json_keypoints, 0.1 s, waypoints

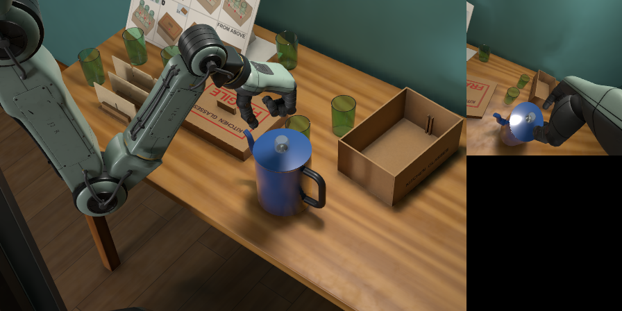R 480 110 267, -1 0 -100, 95 31 -1, 27, tips 19 24 148, 20 88 149, 8 52 89, -14 48 80. Base. Camera 370 -952 1295, 2 69 -73, 99 -12 -9
{"arm": {"points": [480.5, 109.3, 386.8, 457.5, 102.3, 267.0, 501.7, 116.9, 266.7], "thumb": [19.3, 24.4, 148.2], "index": [19.7, 88.1, 149.5], "middle": [8.0, 52.1, 89.0], "ring": [-13.6, 48.4, 79.7]}, "base": [0.0, 0.0, 0.000]}

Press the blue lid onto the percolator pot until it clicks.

{"arm": {"points": [467.1, 105.6, 399.7, 442.4, 98.2, 280.2, 487.0, 113.0, 279.3], "thumb": [19.4, 24.5, 148.3], "index": [19.6, 87.7, 149.5], "middle": [8.4, 51.8, 89.0], "ring": [-13.6, 48.4, 79.9]}, "base": [0.5, 0.0, -0.001]}
